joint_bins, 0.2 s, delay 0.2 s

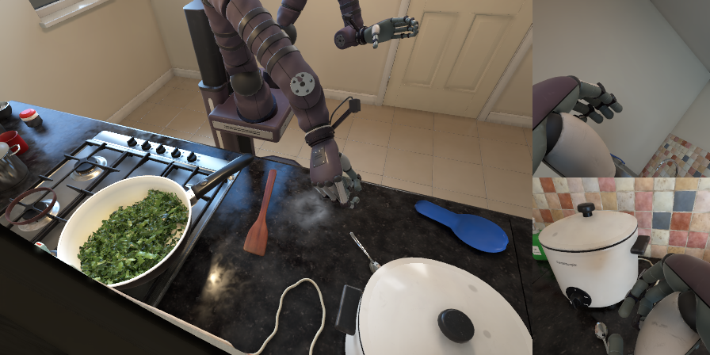R joints 68 0 30 106 103 -17 -59, 521 -587 1082, 65 -1 -76, 3 -100 5, 9, tips 16 23 122, 16 59 123, 6 35 79, -8 32 70, -22 32 63. L joints 6 13 -9 141 135 82 -105, 509 67 1180, 46 -88 9, -79 -46 -41, 114, tips 15 24 137, 21 -109 141, 4 -109 141, -13 -110 136, -28 -111 118. Torso joints 525. Camera 508 -1010 1587, -30 60 -74, 92 38 -7

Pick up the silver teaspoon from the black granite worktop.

111 162 131 92 131 71 126 20 128 128 128 128 128 128 128 128 128 128 128 128 128 128 128 128 128 128 128 128 128 128 255 128 128 128 128 128 128 128 128 128 128 128 128 128 128 128 128
